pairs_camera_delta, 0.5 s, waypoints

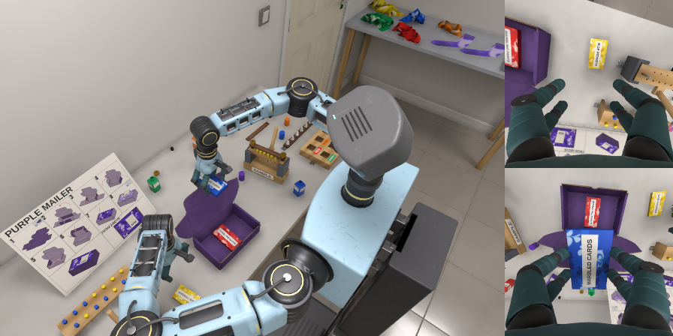R -137 45 1052, -2 66 75, -59 60 -54, 53, tips 19 -33 131, 19 36 131, -19 35 131, -19 -34 131. L -246 296 981, -2 66 75, -43 68 -60, 66, tips 19 41 131, 19 -41 131, -19 -41 131, -19 41 131. Base. Camera 1117, 2 -66 -75

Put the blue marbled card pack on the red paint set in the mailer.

R: position x=+0 y=-1 z=+0 rotation rx=-0.1 ry=-0.1 rz=-0.1 grip=-15 thumb thumb_x=+0 thumb_y=+9 thumb_z=-1 index index_x=+0 index_y=-14 index_z=-2 middle middle_x=+0 middle_y=-14 middle_z=-2 ring ring_x=+0 ring_y=+13 ring_z=-2 | L: position x=+1 y=+0 z=+1 rotation rx=-0.3 ry=-0.2 rz=+0.2 grip=+1 thumb thumb_x=+0 thumb_y=+0 thumb_z=+0 index index_x=+0 index_y=+0 index_z=+0 middle middle_x=+0 middle_y=+0 middle_z=+0 ring ring_x=+0 ring_y=+1 ring_z=+0 | base forward=-66 left=+59 turn_left=-5.2
